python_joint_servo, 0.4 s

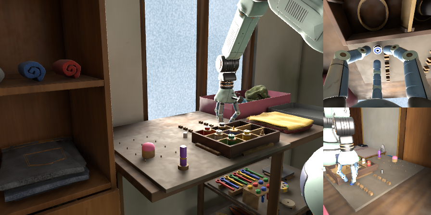R joints 34 40 96 7 36 -71, 419 -303 46, 1 0 -100, 85 52 0, 31, tips 0 -23 147, 21 11 147, -20 12 146. Torso joints 278. Base. Camera 1 731 366, 57 -79 -23, -81 -59 -2
arm.servo_j([0.599, 0.706, 1.684, 0.130, 0.637, -1.246])
arm.gripper.move(0.031)
arm.move_thumb(0.000, -0.023, 0.147)
arm.move_index(0.021, 0.011, 0.147)
arm.move_middle(-0.020, 0.012, 0.146)
torso.move(0.278)
base.move(0.000, 0.000, 0.000)

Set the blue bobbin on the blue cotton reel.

arm.servo_j([0.594, 0.736, 1.691, 0.141, 0.592, -1.252])
arm.move_thumb(0.000, -0.024, 0.147)
arm.move_middle(-0.020, 0.011, 0.147)
